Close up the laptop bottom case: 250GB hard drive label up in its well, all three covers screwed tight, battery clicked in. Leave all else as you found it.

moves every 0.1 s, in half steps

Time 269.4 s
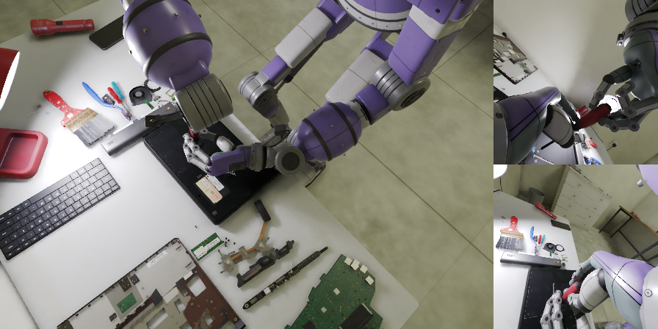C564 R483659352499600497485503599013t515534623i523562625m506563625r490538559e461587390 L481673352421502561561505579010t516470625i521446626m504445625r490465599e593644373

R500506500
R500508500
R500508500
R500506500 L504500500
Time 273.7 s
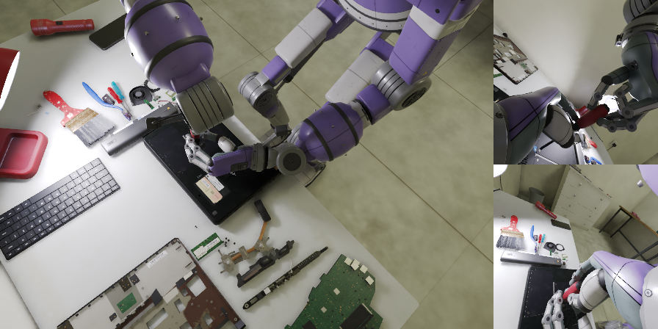C564 R484659352499600497485503599013t515534623i523562625m506563625r490538559e461588390 L482673352421502561561505579010t516470625i521446625m504445625r490465599e593644373

R500494500
hold
hold
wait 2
R500502502
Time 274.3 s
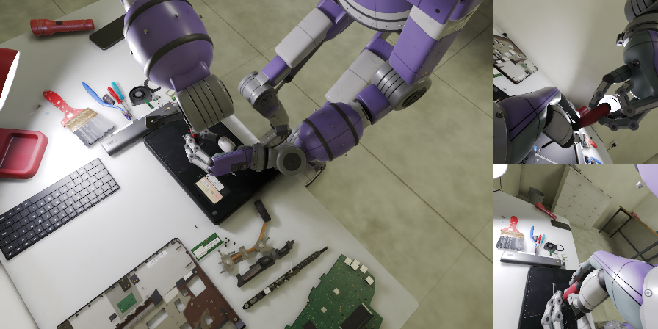C564 R484659352499600497485503599013t515534623i523562625m506563625r490538559e461588390 L482673352421502561561505579010t516470625i521446625m504445625r490465599e593644373

hold
R500504502
R500504500
R500508500
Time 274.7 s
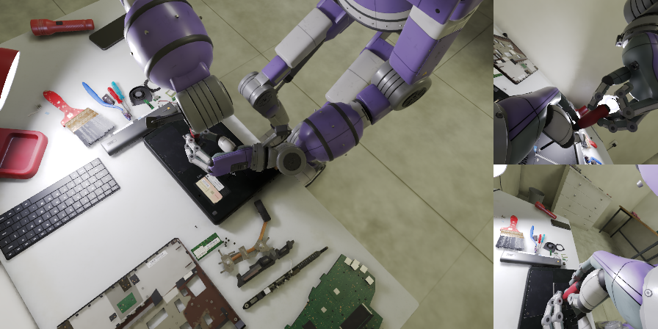C564 R484660352499600497485503599013t515534623i523562625m506563625r490538559e461588390 L482673352421502561561505579010t516470625i521446625m504445625r490465599e593644373

R500508500
R500506500
hold
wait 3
R500504500498550498500e493508513
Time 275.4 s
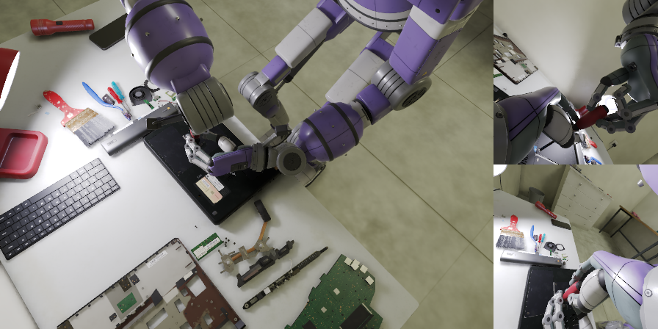C564 R484660352499600497485503599013t515534623i523562625m506563625r490538559e461589390 L482673352421502561561505579010t516470625i521446625m504445625r490465599e593644373

R498504500498600496500
R496504500499622494500
R498504502499622494500e466524563
R498504502499624494500 L500500498
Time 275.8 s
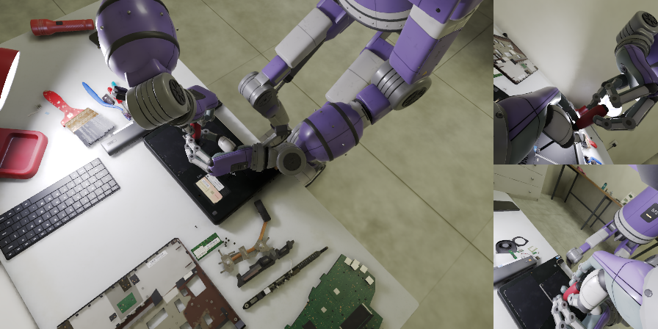C564 R484660352499600496559504580013t515534623i523562625m506563625r490538559e456593399 L482673352421502561561505579010t516470625i521446625m504445625r490465599e593644373

R498504502499624494500e459520590
R500506502499622494500
R500506502499624494500e465516609
R500506502499626494500 L500500498
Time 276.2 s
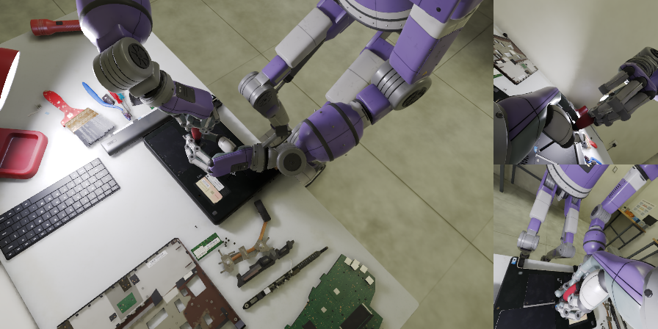C564 R484660352499600496600501504013t515534623i523562625m506563625r490538559e448596419 L482673351421502561561505579010t516470625i521446625m504445625r490465599e593644373

R500506502498622496500
R502506502498614496500
R504506502499604494500e502516579
R504506502499600494500e525554575
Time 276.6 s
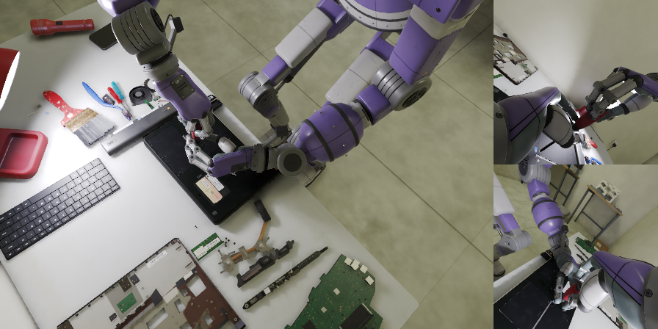C564 R484660352499600496571498429013t515534623i523561625m506563624r490538559e446598438 L482673351421502561561505579010t516470625i521446625m504445625r490465599e593644373

R504506500499602494500e553594570
R502506502498606496500e567602553
R500506502500612498500
R500506498500620498500
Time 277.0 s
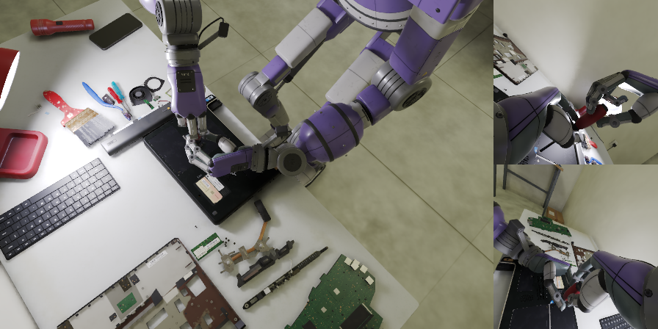C564 R485660352500600496513496401013t515534623i523561625m506563624r490538559e458617449 L482673351421502561561505579010t516470625i521446625m504445625r490465599e593644373

R500506498498624496500
R500506498498624496500
R500506498500626496500e605572420
R502506498502614498500
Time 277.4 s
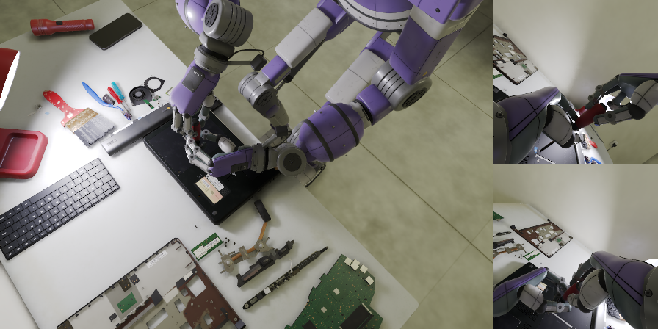C564 R485660351501600495423497436013t515534623i523562625m506563624r490538559e478634438 L482673351421502561561505579010t516470625i521446625m504445625r490465599e593644373

R504504500502568500500
R502504502502526500500
hold
hold
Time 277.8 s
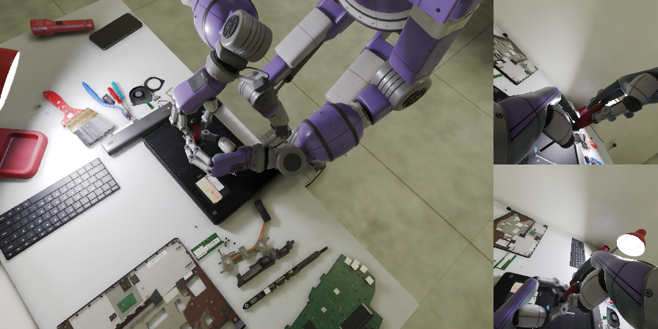C564 R485660352500600495407498462013t515534623i523562625m506563624r490538559e486638431 L482673351421502561561505579010t516470625i521446625m504445625r490465599e593644373

R502506500t502518493i499492497m500490496
R500506500500498500500t501505498i500498499m500497499
Rt500499500i500501500m500501500
R500506502502498500500t500499500i500502500
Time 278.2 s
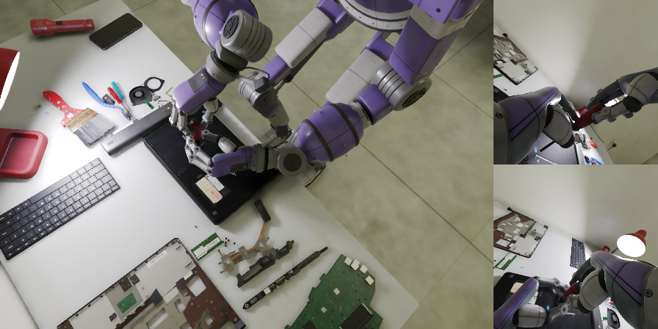C564 R485660351499600495408497461015t515532623i524562625m507563625r490538559e485638431 L482673351421502561561505579010t516470625i521446625m504445625r490465599e593644373

R502504500502498500500t500499500i500502500m500502500
R500502500500490500500t500498500i500503500m500502500
R498498502500452502500t500493500i500506500m500507500r500500502e454480538
R496496504500410504500t500488501i500510501m500510501r500501504
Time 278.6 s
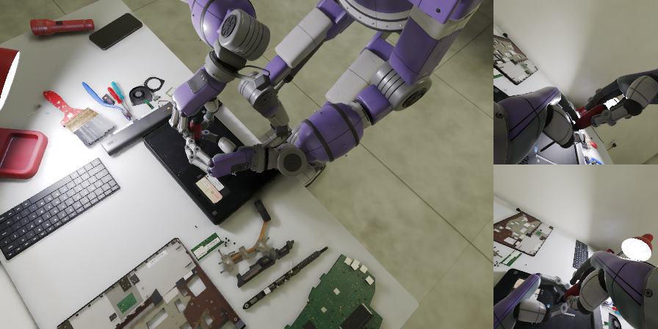C564 R485661352499600496414497448022t515529624i524566625m507567625r490538559e482636435 L482673351421502561561505579010t516470625i521446625m504445625r490465599e593644373

R496494504502386504500t500490501i500508501m500507501r500502505
R498494504502378504500r500502504e398420570
R498494502500376502500r500501503
R498498502500382500500r500501502
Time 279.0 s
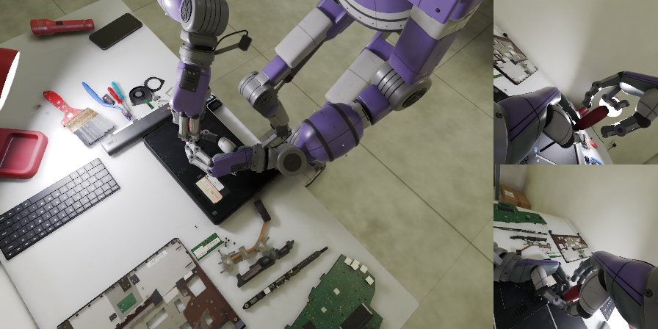C564 R484660352498600497473497404039t515519624i524574626m507574626r490540564e462621448 L482673351421502561561505579010t516470625i521446625m504445625r490465599e593644373

R496496500500388500500
R496496500498394502500e442422474
R498498500498400502500r500500501
R496498498500398502500
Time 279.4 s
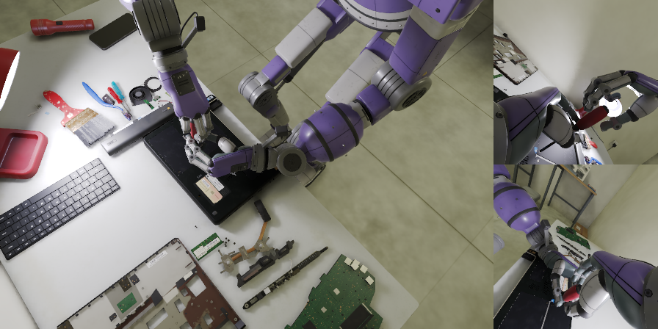C564 R484660353498600496550498413040t515519624i524574626m507574626r490540566e450606444 L482673351421502561561505579010t516470625i521446625m504445625r490465599e593644373

R498498496502396502500
R500498498502390502500
R502498498502382502500
R502498498502378502500
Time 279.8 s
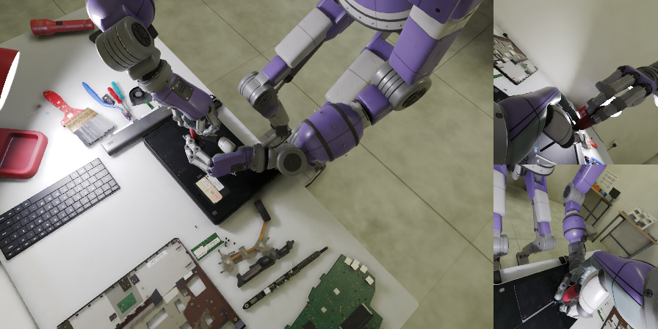C564 R484660352499600496599500484040t515519624i524574626m507574626r490540566e450603426 L482673351421502561561505579010t516470625i521446625m504445625r490465599e593644373

R502498498502376504500e524474384
R502498498501378506500e527464390
R500498498501378506500
R500500498501380506500e537472415
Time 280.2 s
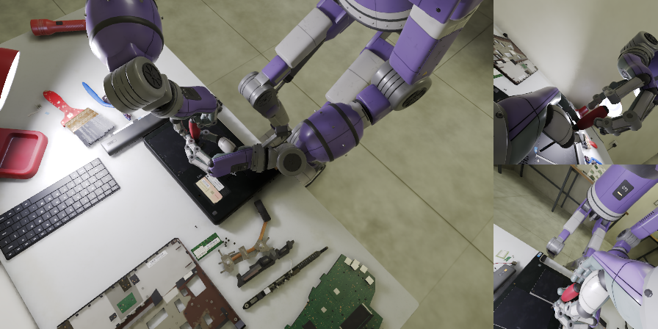C564 R484660352500600495575503567040t515519624i524574626m507574626r490540566e455598405 L482673351421502561561505579010t516470625i521446625m504445625r490465599e593644373

R502498498501378506500e532462425
R502498498501376506500e527452432
R502498500503390506500
R500498500501430506500
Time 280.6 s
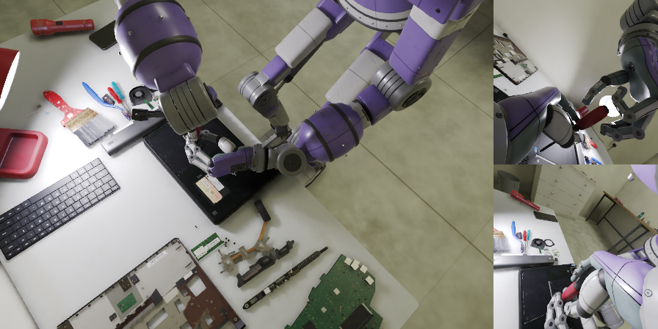C564 R484660352500600496507504600040t515519624i524574626m507574626r490540566e460590391 L482673351421502561561505579010t516470625i521446625m504445625r490465599e593644373

R500500500502466502500
hold
R500500500500498500500
hold
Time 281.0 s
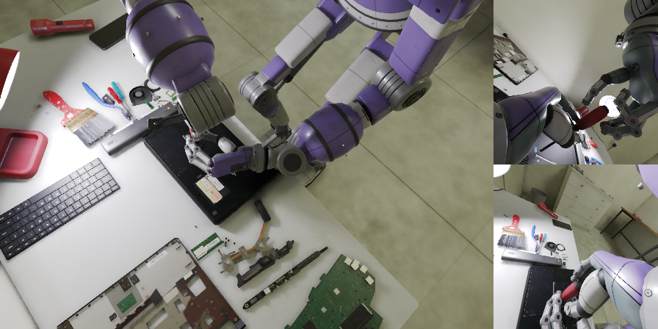C564 R484660352500600497483503598040t515519624i524574626m507574626r490540566e461589390 L482673351421502561561505579010t516470625i521446625m504445625r490465599e593644373

hold
R498500496t500505500i500496500m500495500
R497500494t500510500i500490500m500490500
Rt500512500i500487500m500487500
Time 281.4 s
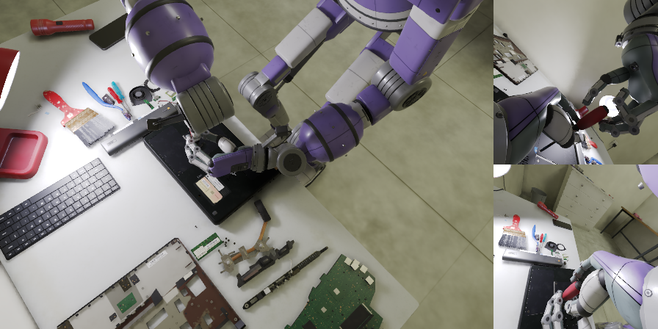C564 R484660351500600496483504598031t515523625i524570626m507569626r490540566e461589390 L482673351421502561561505579010t516470625i521446625m504445625r490465599e593644373

R498500496500502500500t500510500i500494500m500494500
Rt500504500i500495500m500495500
R500502498t501505498i499495499m499495498
R500504500t502520492i498488496m499487494r500500497 Li500501500
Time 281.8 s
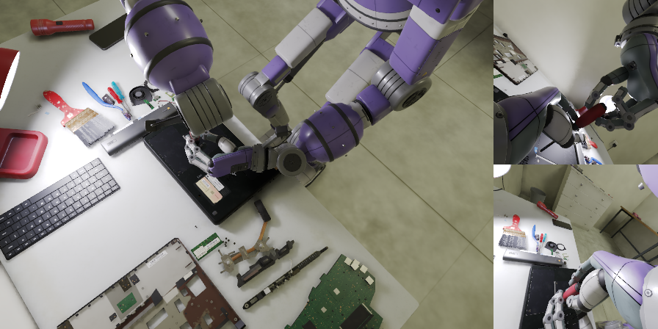C564 R483660351500600496484504599017t515530625i524562626m507563626r490540566e462589390 L482673351421502561561505579010t516470625i521445626m504445625r490465599e593644373

R500504500500502500500t504532486i497484493m499483491 Li499502499
R500504500t503524491i498489496m500489495r500500497 Li499503499
R500504500t502521492r500500497 Li499504498
R498506500t503524491i499488496m499488495r500500497
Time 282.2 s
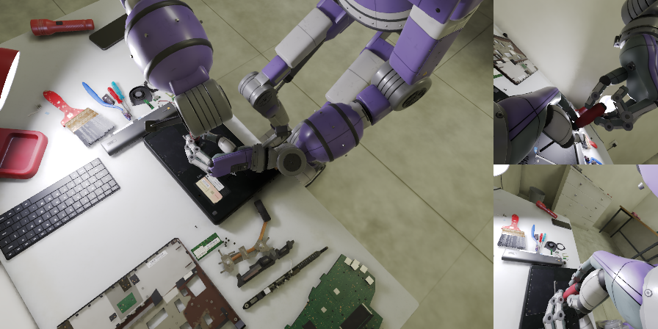C564 R484660351500600497485503599014t515532624i523561625m507561625r490540563e462589390 L482673351421502561561505579010t516470625i520446625m504445625r490465599e593644373

R498506500500502500500t503525490i498487495r500500497 Li501503499
Rr500500497
R500506500t503523491i498488496 Li502502500
Rr500501497
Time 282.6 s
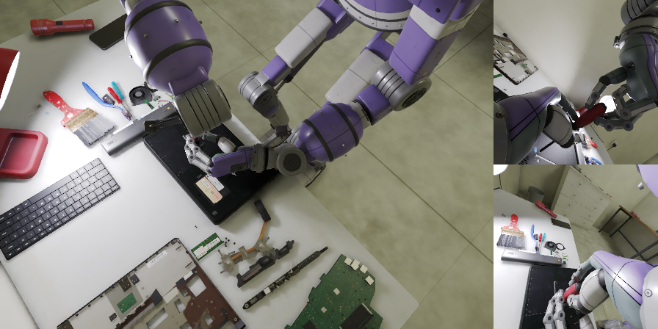C564 R483660351500600497486503599013t515532624i523560625m506561625r490540559e462589390 L482673351421502561561505579010t516470625i521446625m504445625r490465599e593644373

Li500502500
R500506500500508500500t503521492m500489495 Li499502500
R500506500498550500500t502520493i497489496r500501499e493508511 Li497503499
R500506502498594498500m500490496 Li497503498
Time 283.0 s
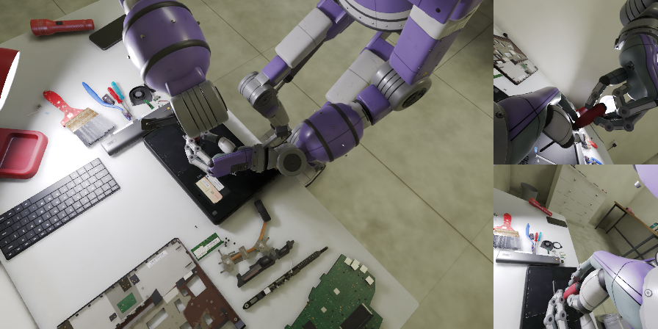C564 R484660351500600497492503600013t515532623i524561625m506561625r490541557e461590391 L482673351421502561561505579010t516470625i522445626m504445625r490465599e593644373

R498506504499616494500t502520493i498489496r500502499 Li497500499
R500506504499624494500e466526563 Li499499499
R500506502499624494500 Li501498500
R500506502499624494500e459522590 Li502499500
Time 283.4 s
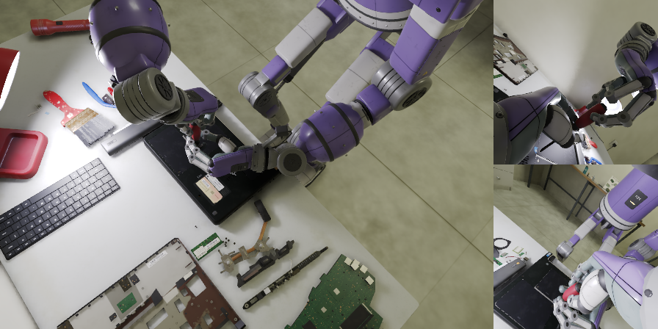C564 R484660351499600496576503565014t515532624i524560625m507561625r490543555e455595403 L483673351421502561561505579010t516470625i519446625m504445625r490465599e593644373

R500506504499622494500 Li502500501
R500508504499624494500t503520493
R500508504499626494500e472514616
R502508504499624494500e479504608
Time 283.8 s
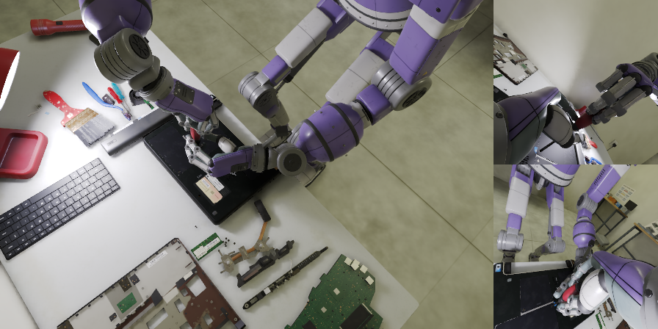C564 R484660351499600496598501482013t515532624i524560625m507561625r490543555e448598425 L482673351421502561561505579010t516470625i521445626m504445625r490465599e593644373

R502508504499616494500
R502506502499606494500e506526583
R504506502499604494500e532566578
R504506502499604494500e561600570
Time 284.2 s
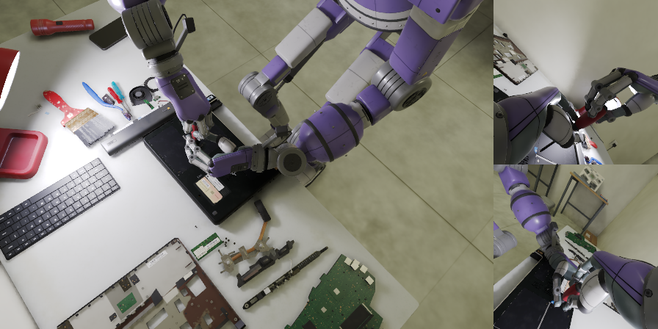C564 R484660352499600497555497417013t515532624i524560625m507561625r490543555e449604442 L482673351421502561561505579010t516470625i521446626m504445625r490465599e593644373

R500508502498610496500e575604552
R498508500498616498500 L500500500
R498508500498620498500
R500506500500626496500
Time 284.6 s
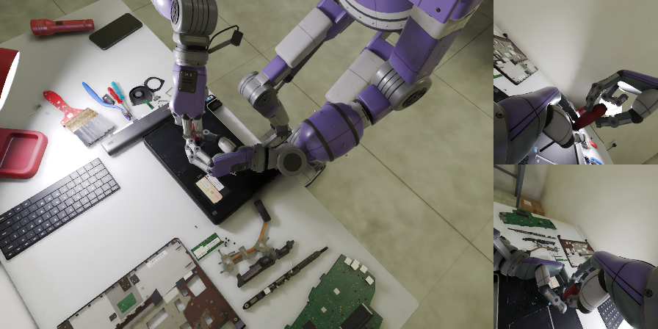C564 R485661351500600496487496401013t515532624i524560625m507561625r490543555e465624448 L482673351421502561561505579010t516470625i521446626m504445625r490466599e593644373

R500506500500624496500e601580440
R500506500500626496500
R500506502500608498500
R502506502502560500500
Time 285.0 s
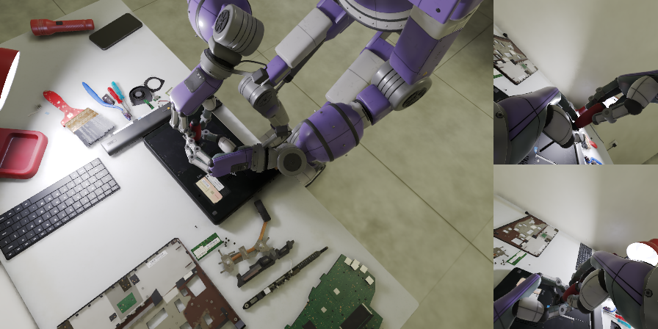C564 R484661351500600495411498455013t515532624i524560625m507561625r490543555e486638434 L482673351421502561561505579010t516470625i521445626m504445625r490465599e593644373

hold
R500506502
hold
R500500500500500500500
hold
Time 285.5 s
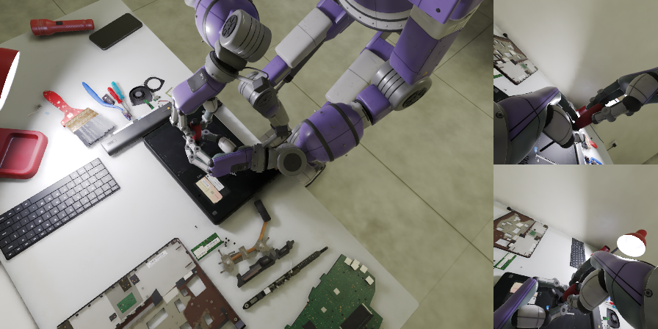C564 R484660351500600495408498462013t515532624i524560625m507561625r490543555e488639432 L482673351421502561561505579010t516470625i521446626m504445625r490465599e593644373

hold
Rt503521493i497488496
R500502500t502515495i498492497m499493497
R500504500t500504499i500497499m500498499
R500506500t500499500i501500500m500501500
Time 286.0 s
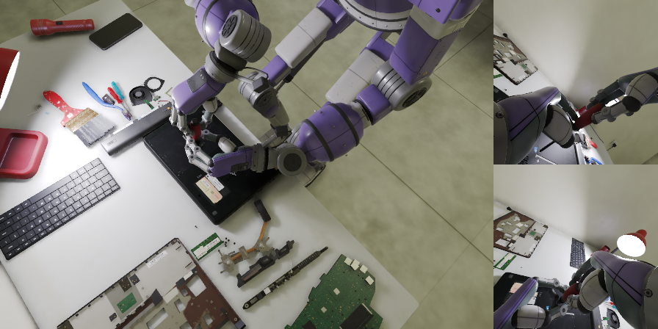C564 R484660351500600495408498462014t515531624i524561625m506561625r490543555e488639432 L482673351421502561561505579010t516470625i521446626m504445625r490465599e593644373

R500506502502498500500t500499500i500501500m500502500
Rt500499500i500502500m500502500
R500502500500498500500t500498500i500503500m500503500
R500500500500488502500t500494500i500507500m500507500r500499502
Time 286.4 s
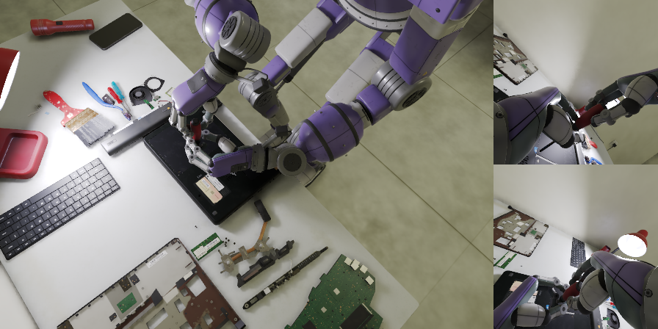C564 R484661352500600496408498461019t515529624i525563625m506563625r490543555e488639432 L482673351421502561561505579010t516470625i521446626m504445625r490465599e593644373

R500498500500448502500t500489500i499511500m500511500r500498506
R498496502500408504500t500492500r500497506e419460570
R498494504500384504500r500498506
R499494506502378502500r500499505
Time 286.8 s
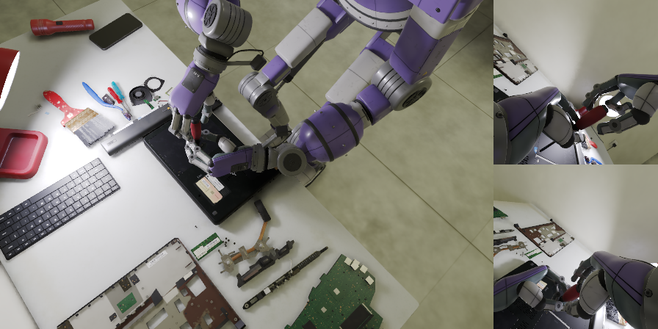C564 R484661352498600497443496418039t515520624i524574625m506574625r490540562e474632443 L482673351421502561561505579010t516470625i521446626m504445625r490465599e593644373

R500494504500376502500
R498496502500380502500
R498498500500386502500t500500501r500500501
R498498500500392500500e437420470
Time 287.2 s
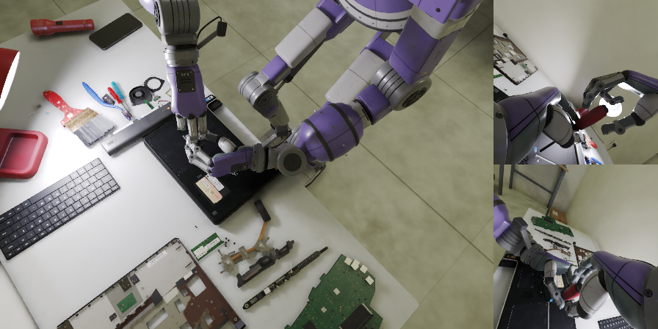C564 R484660353498600497517497402039t515519624i524574625m506574625r490540565e457615448 L482673351421502561561505579010t516470625i521446626m504445625r490465599e593644373

R496498500500396500500
R494496497500396502500
R500498496500392502500
R500498496502384502500
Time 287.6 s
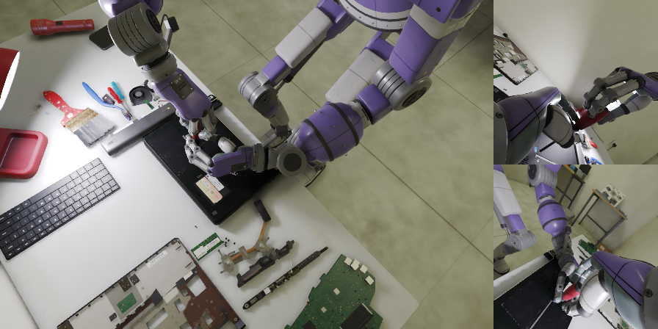C564 R484660352499600496586499450039t515520625i524574625m506574625r490540566e450606436 L482673351421502561561505579010t516470625i521446626m504445625r490465599e593644373

R500498498502380502500
R502498498502380504500
R502500498502378504500e522468386
R502500498502378504500
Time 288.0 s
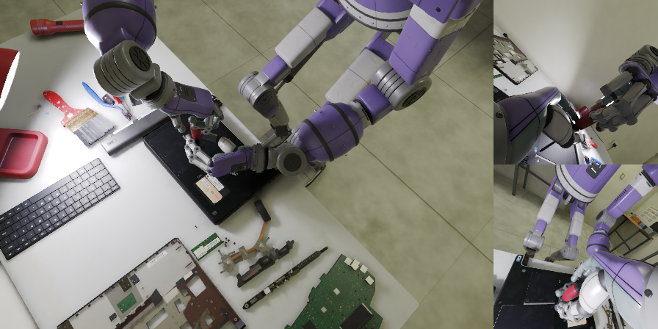C564 R484660352500600495594502534039t515520625i524574625m506574625r490540566e453602413 L482673351421502561561505579010t516470625i521446626m504445625r490465599e593644373

R500498498501378506500e532466403
R502498498501378506500e531458413
R500498500501378508500e528452424
R500498500501378508500e525444436
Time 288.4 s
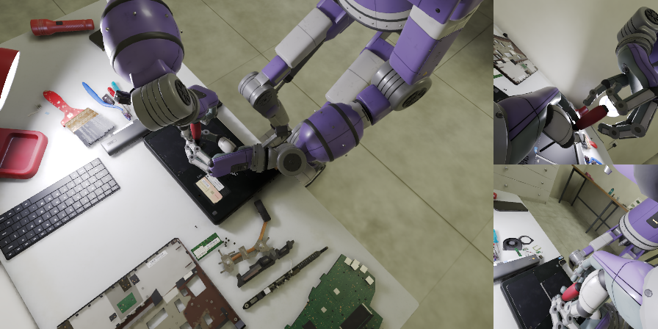C564 R484660352500600495543504590039t515520625i524574625m506574625r490540566e459593396 L482673351421502561561505579010t516470625i521446626m504445625r490465599e593644373

R502498500503402506500
R500498500504440504500e511474475
R500500500502474502500
R500500500500492500500
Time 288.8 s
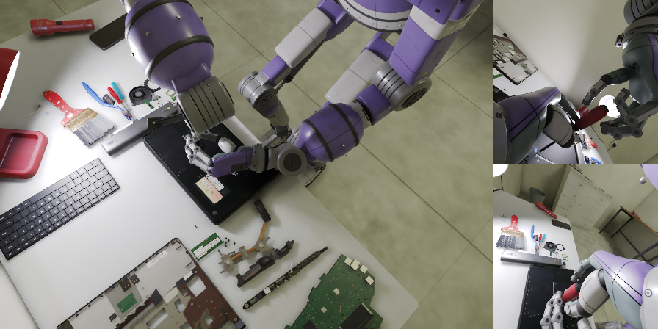C564 R484660352499600497484503599039t515520625i524574625m506574625r490540566e461587389 L482673351421502561561505579010t516470625i521446626m504445625r490465599e593644373

hold
hold
R500500496t500504500i500497500m500497500
R501500494t500509500i500492500m500492500
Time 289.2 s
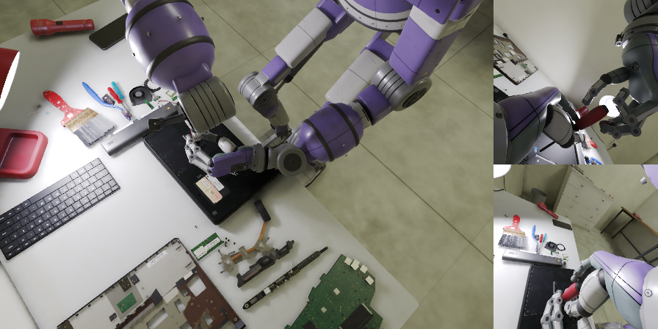C564 R484660351500600496483503598036t515522625i524573625m506572625r490540566e461587389 L482673351421502561561505579010t516470625i521446626m504445625r490465599e594644373

R501500494500502500500t500513500i500488500m500488500
R501500494t500511500i500488500m500488500
R500502496t501511497i499495499m500496498r500500499
R500502498500502500500t503525490i498489496m499489495r500500497
